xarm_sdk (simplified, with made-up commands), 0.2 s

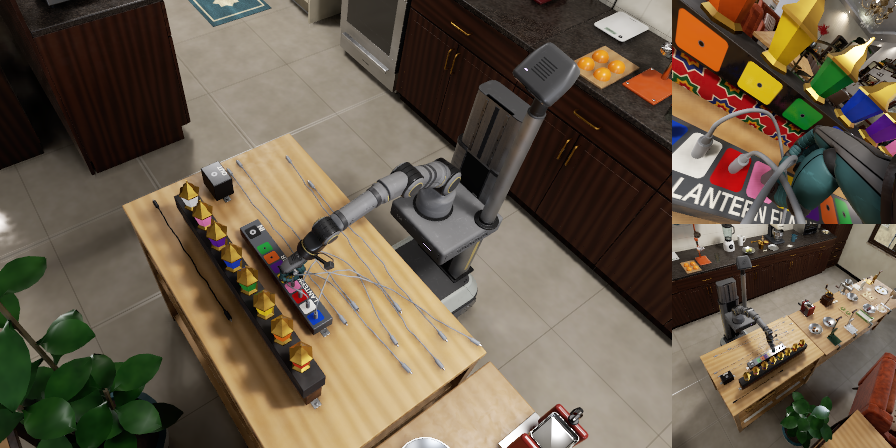R 701 46 70, 3 7 -100, 95 -32 1, 0, tips 15 29 91, 16 45 92, 6 37 57. Base. Camera 1118 746 1444, -38 -47 -80, -82 57 5
arm.set_servo_cartesian([701.0, 45.7, 70.3, 179.4, -4.4, 71.6])
arm.set_gripper_position(0)
arm.move_thumb(14.5, 29.1, 90.5)
arm.move_index(15.7, 44.9, 91.9)
arm.move_middle(5.7, 36.6, 56.6)
base.move(0.0, 0.0, 0.0)

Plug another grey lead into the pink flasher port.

arm.set_servo_cartesian([700.5, 45.2, 62.2, 179.6, -4.3, 71.6])
arm.move_thumb(15.6, 40.0, 85.6)
arm.move_index(17.7, 33.8, 85.4)
arm.move_middle(5.7, 36.5, 56.3)
base.move(0.2, 0.0, 0.0)
